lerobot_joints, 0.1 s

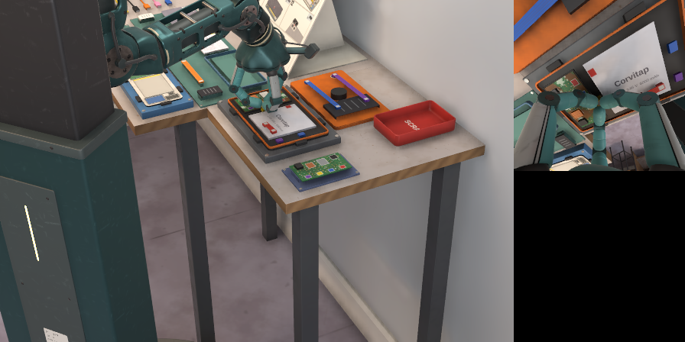R joints 23 -9 106 10 -57 165, 373 -109 25, 0 0 -100, -98 18 0, 6, tips 0 -12 137, 9 5 136, -11 6 136. Torso joints 770. Base. Camera -898 -744 836, 74 38 -56, 44 -90 -4
{"j1.pos": 23.2, "j2.pos": -9.5, "j3.pos": 105.7, "j4.pos": 9.6, "j5.pos": -57.2, "j6.pos": 164.7, "grip.pos": 4, "thumb_x.pos": 0.0, "thumb_y.pos": -11.6, "thumb_z.pos": 136.6, "index_x.pos": 8.9, "index_y.pos": 5.2, "index_z.pos": 136.1, "middle_x.pos": -10.8, "middle_y.pos": 6.2, "middle_z.pos": 136.4, "t1.pos": 770.3, "forward.pos": 0.0, "left.pos": 0.0, "turn_left.pos": 0.0}

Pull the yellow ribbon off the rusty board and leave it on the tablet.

{"j1.pos": 23.2, "j2.pos": -9.4, "j3.pos": 105.8, "j4.pos": 9.5, "j5.pos": -57.5, "j6.pos": 164.8, "grip.pos": 0, "thumb_x.pos": 0.0, "thumb_y.pos": -5.6, "thumb_z.pos": 132.1, "index_x.pos": 2.4, "index_y.pos": 1.2, "index_z.pos": 131.0, "middle_x.pos": -3.3, "middle_y.pos": 0.7, "middle_z.pos": 130.4, "t1.pos": 770.3, "forward.pos": -0.1, "left.pos": 0.0, "turn_left.pos": 0.0}
